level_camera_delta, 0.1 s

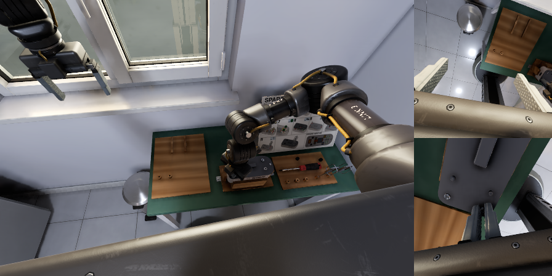R 105 670 264, 0 100 0, 67 0 -75, 8. L -334 320 358, 0 100 0, 98 0 18, 110. Base. Camera 801, 0 84 55, 100 0 0

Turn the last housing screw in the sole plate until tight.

R500500500499563500492 L500500500 B500500500
